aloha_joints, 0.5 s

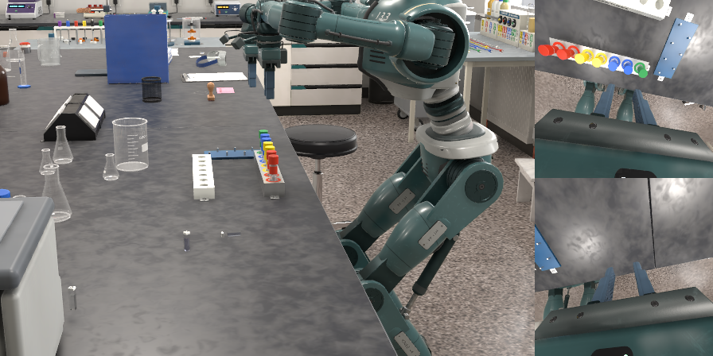R joints 100 83 -100 100 -89 90 -162, 399 -462 162, -1 0 -100, 0 -100 0, 33. L joints 101 9 -93 96 101 -88 87, 389 -39 210, -1 -1 -100, 0 -100 1, 33. Torso joints 296. Base. Camera 601 2025 613, -10 -95 -29, -100 10 0
[1.766, 0.165, -1.615, 1.683, 1.768, -1.531, 1.512, 0.30, 1.750, 1.442, -1.752, 1.751, -1.548, 1.571, -2.832, 0.30, 0.296, 0.000, 0.000, 0.000]

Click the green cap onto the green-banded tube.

[1.774, 0.184, -1.605, 1.699, 1.781, -1.546, 1.510, 0.30, 1.750, 1.442, -1.753, 1.752, -1.549, 1.570, -2.832, 0.30, 0.296, 0.000, 0.000, 0.000]
